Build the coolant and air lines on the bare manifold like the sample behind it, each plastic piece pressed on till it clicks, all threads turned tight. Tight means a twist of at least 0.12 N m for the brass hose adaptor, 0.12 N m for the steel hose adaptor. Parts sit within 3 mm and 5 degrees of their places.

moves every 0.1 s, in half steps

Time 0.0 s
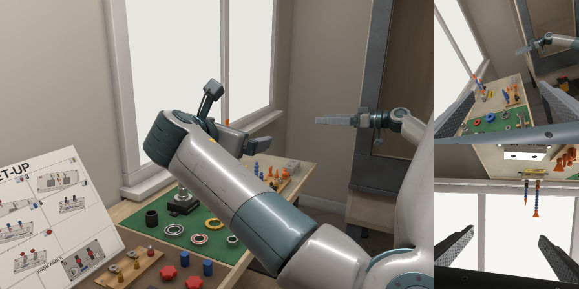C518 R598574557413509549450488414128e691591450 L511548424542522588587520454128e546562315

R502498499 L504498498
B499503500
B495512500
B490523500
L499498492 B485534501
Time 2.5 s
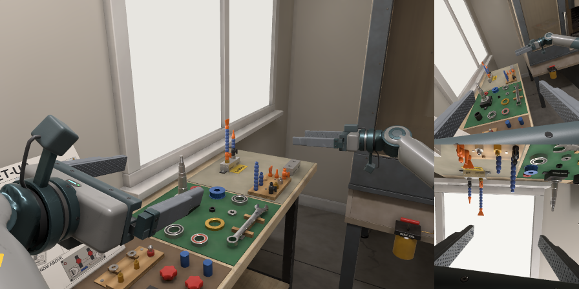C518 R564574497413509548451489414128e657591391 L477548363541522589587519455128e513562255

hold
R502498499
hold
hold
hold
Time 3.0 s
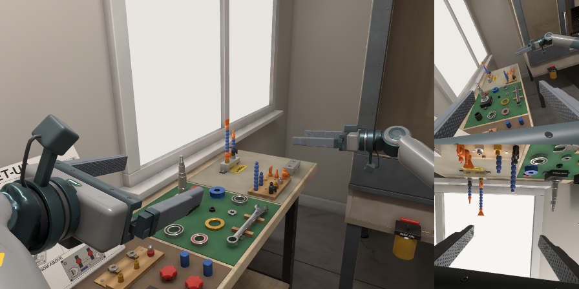C518 R564574497413509548451489414128e657591391 L477548363541522589587519455128e513562255

R504500500503498497500
R505502502507498492500e503500507
R507504501514496487500e505498511
R507506501520492482500e507498515
R507508501527490477500e511498519
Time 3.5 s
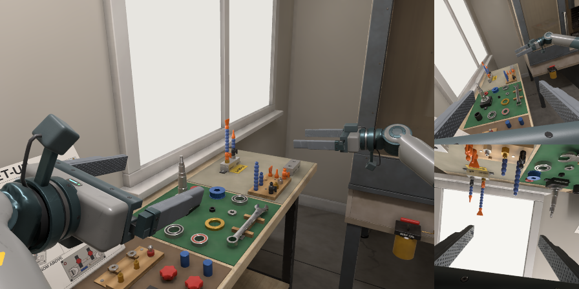C518 R564575498412512547453501412128e658591392 L477548363541522589587519455128e513562255

R510510502531488473500e513498525
R512512503535486466500e515496528
R516514506542482461500e518494534
R519516507547480459500e521494537
R523518507550476455500e523494540
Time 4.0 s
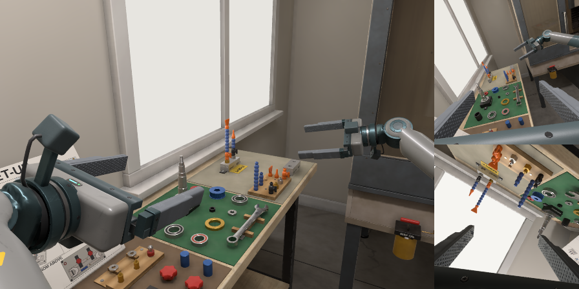C518 R567578499412523541470539413128e662590398 L477548363541522589587519455128e513562255

R526520508553474452500e525492541
R531520510556472450500e527488545
R536522512557468448500e528488547
R542524516559466447500e529486548
R548522518560462444500e529484550
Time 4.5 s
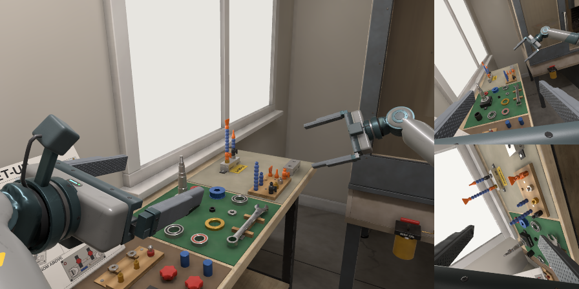C518 R574583501415540535511577437128e668588408 L477548363541522589587519455128e513562255

R552522518560460444500e531482549
R557520520560458444500e531480549
R562518520560454444500e531480549
R565516523558452443500e531478549
R570514523554452445500e531476549
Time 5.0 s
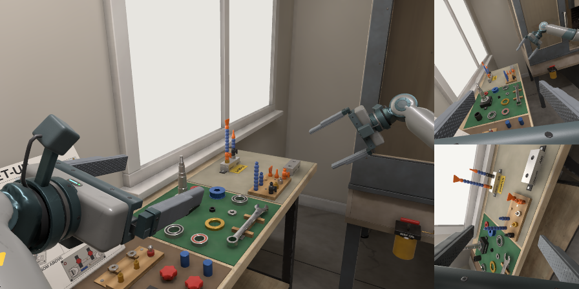C518 R586588506426559530559580488128e675584418 L477548363541522589587519455128e513562255

R573512524549452445500e530474548
R575508525546452446500e530474546
R574504523543452450500e526474543
R574502523539452451500e527476540
R573500521536454453500e526476539
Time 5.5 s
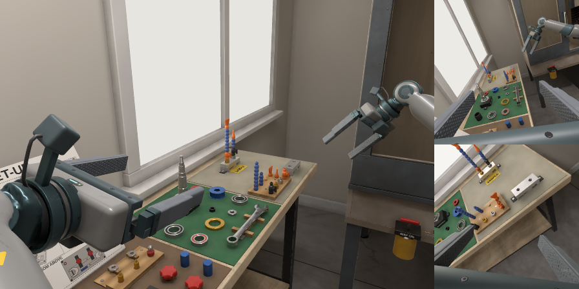C518 R602589512441575529580548537128e682578428 L478548363541522589587519455128e513562255

R570496519530456455500e523476536
R567494518527460459500e521476532
R562492516523462463500e520476528
R557492514520466467500e518478525
R551492512515470471500e515480524
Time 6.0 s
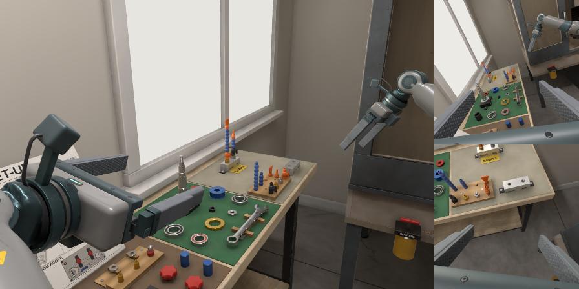C518 R615588516456585530573515567128e687573434 L478547363541522589587520455128e513562255

R544492511513474475500e512484521
R537494509511480480500e510488517
R529494506508484483500e506490513
R521496503504488489500e504492509
R513496500
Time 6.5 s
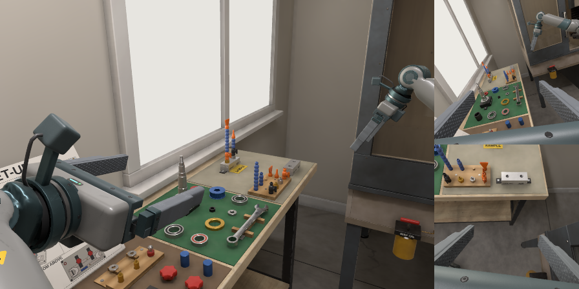C518 R622587518463588529564501577128e689570437 L478547363541522589587520455128e513562255

R506498499501498497500
hold
hold
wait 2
R504498498
R503496497
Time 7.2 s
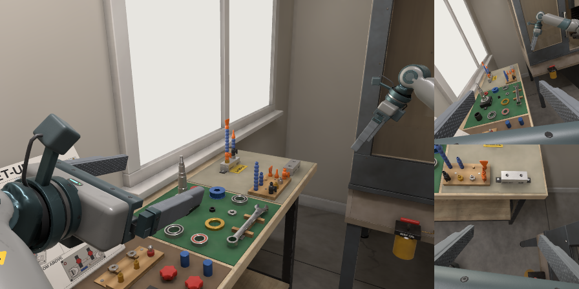C518 R622587518464588530564500577128e689570438 L478548363541522589587519455128e513562255

hold
hold
hold
B502501502
B510504509
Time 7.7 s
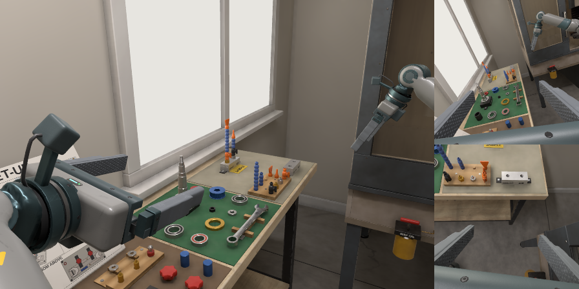C518 R621587518463588530563500577128e689570438 L477547363541522589587520455128e513562255

B524509521
B536514533
B544517540
B545518541
B541516537
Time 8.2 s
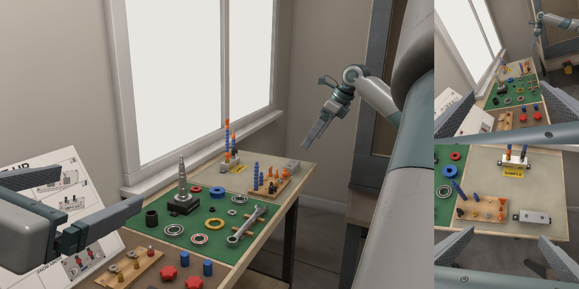C518 R576588528460589524552500585128e658570455 L453548355529522593592519467128e505562252

B530511528
R515492493 B515506515
hold
hold
hold
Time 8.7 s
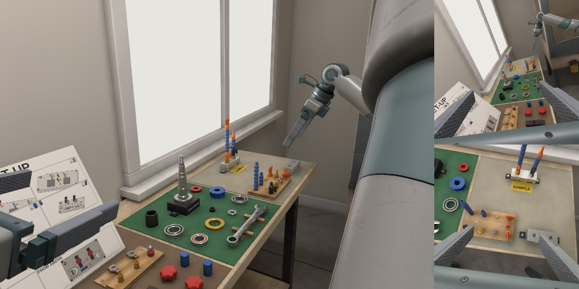C518 R566586528459588523549500587128e645570461 L450547350525522594593520471128e503562250

hold
hold
hold
hold
hold
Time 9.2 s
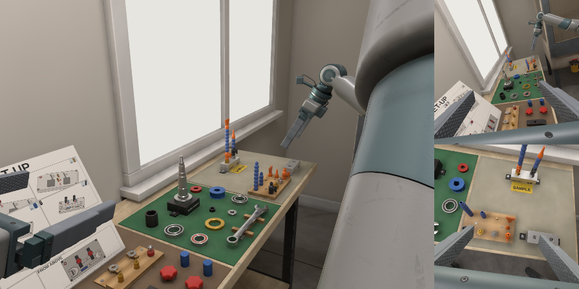C518 R564587528459588523549500587128e644570461 L448548351525522594594519471128e502562251

hold
hold
hold
hold
R497514497497500493460
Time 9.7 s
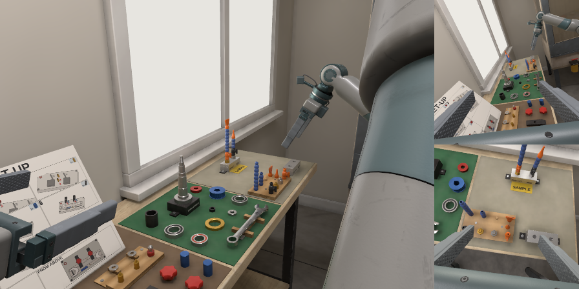C518 R564587528459588523549500587128e644570461 L448548351525522594594519471128e502562251

R492532493492500486460
R486554489487500477460
R481572487482500471460
R475584485480502465460
R475588483478502462471
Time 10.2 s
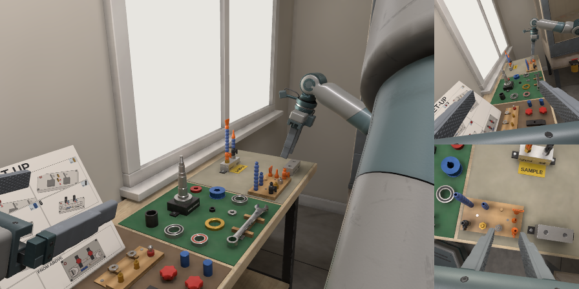C518 R560602526478597512550500587033e636568465 L448548351525522594594519471128e502562251

R476584482479502463500
R479574483482500466500
R483558488487500475500
R490540492490500483500
R496522495
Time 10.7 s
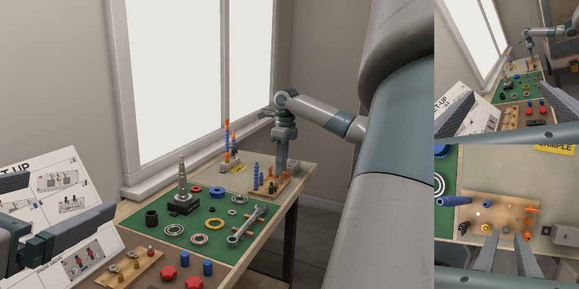C518 R556616523499600500550500587030e621566469 L448548351525522594594519471128e502562250

R499508498498500496500
hold
R502498499
R502498499500500500500
R502502499
R502520499
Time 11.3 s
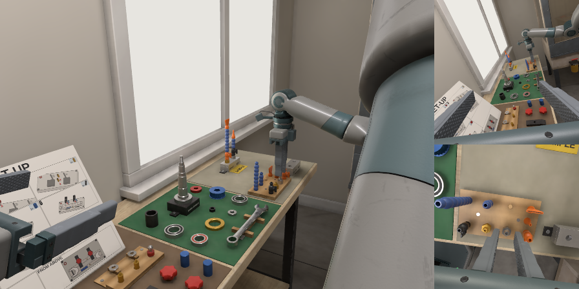C518 R555617523500600500550500587030e619565469 L448548351525522594594519471128e503562250

R504538498
R504548498
R504544498
R504530498
hold
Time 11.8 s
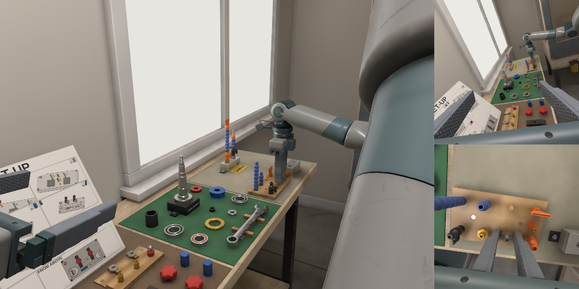C518 R556625523500600500550500587030e619567467 L448548351525522594594519471128e502562251

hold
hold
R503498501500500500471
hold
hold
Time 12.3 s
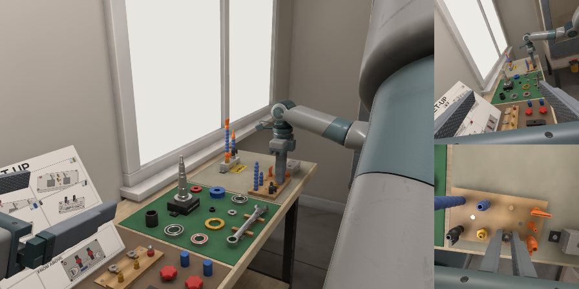C518 R556626523500600500550500587018e619567467 L448548351525522594594519471128e502562250

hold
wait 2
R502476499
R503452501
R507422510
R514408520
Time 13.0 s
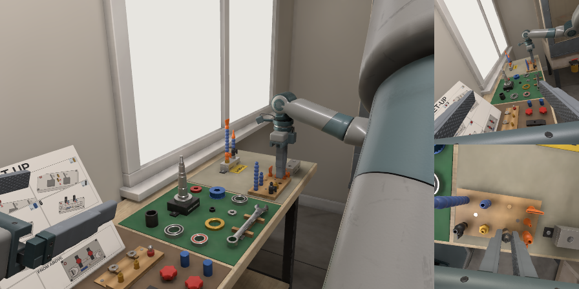C518 R556617524500600500550500587018e620566469 L448548351525522594594519471128e502562251

R526418543
R537442567
R552478591
R560504607
R566522615
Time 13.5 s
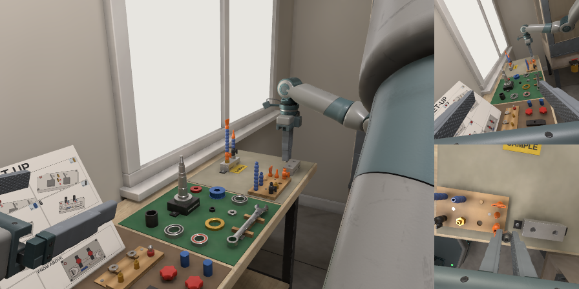C518 R565609541500600499550500587018e621557478 L448548351525522594594519471128e502562251

R564530616
R560532609
R555532598
R546526576
R533518553
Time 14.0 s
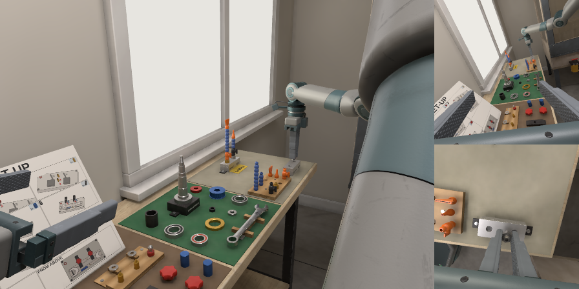C518 R577616563500600499550501586018e618544488 L448548351525522594594519471128e503562250

R518508529
hold
hold
hold
R501508497
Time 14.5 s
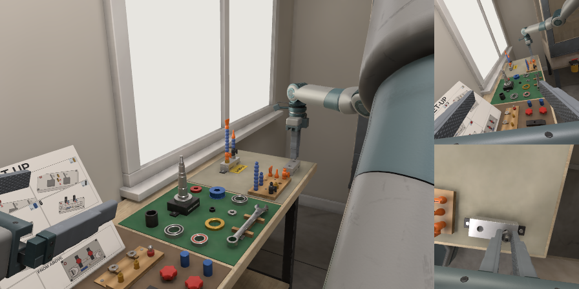C518 R578617566500600500550500587018e616542490 L448548351525522594594520471128e503562250

R502514499
R502518499
R502514499
R501508497
hold
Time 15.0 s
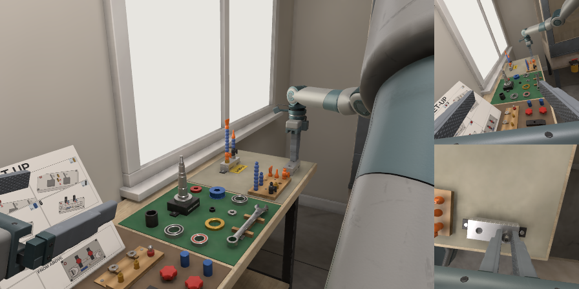C518 R578620565500600500550500587018e615541490 L448548351525522594594520471128e503562250

hold
hold
hold
R502502499500544500500
R502502499500588500500
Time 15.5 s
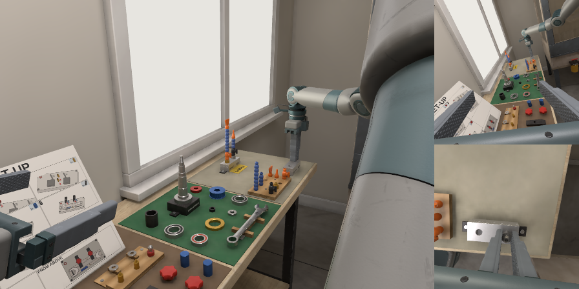C518 R578620565500600500561500579018e614542489 L448548351525522594594519471128e502562251

R502502499500620500500
R502502499500628500500
R502502499502630499500
R502502499502630499500
R502502499500630500500
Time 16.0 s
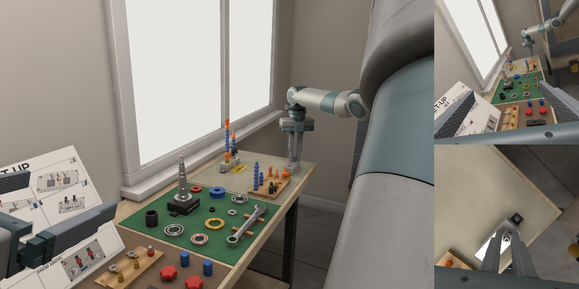C518 R578620566500600500600500496018e611544488 L448548351525522594594520471128e502562251

R502502499500630500500
R500502500502632499500
R500502500502632499500
R500502500502630499500
R500502500502630499500
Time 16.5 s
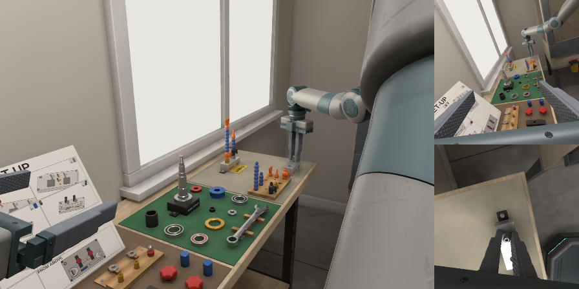C518 R578620565501600500552500415018e607545486 L448548351525522594594520471128e502562251

R502502499502630499500
R502502499502632499500
R500502500502632499500
R500502500502624499500
R500502500502586499500
